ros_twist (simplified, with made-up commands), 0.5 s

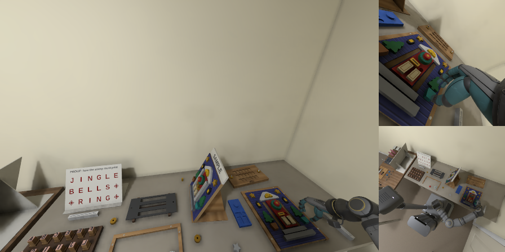R 298 -434 64, 2 1 -100, 100 -4 2, 27, tips 12 20 105, 20 60 105, 6 59 105. Base. Camera 30 142 642, 91 -15 -39, -17 -99 0

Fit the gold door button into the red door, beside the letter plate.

twist: {linear: {x: 0.006, y: 0.206, z: 0.170}, angular: {x: 0.00, y: 0.01, z: -0.16}}
gripper: {position: 0.020}
thumb: {thumb_x: 0.001, thumb_y: 0.012, thumb_z: -0.001}
index: {index_x: 0.000, index_y: -0.004, index_z: -0.001}
middle: {middle_x: 0.000, middle_y: -0.006, middle_z: -0.001}
cmd_vel: {linear: {x: 0.000, y: 0.000}, angular: {z: 0.000}}
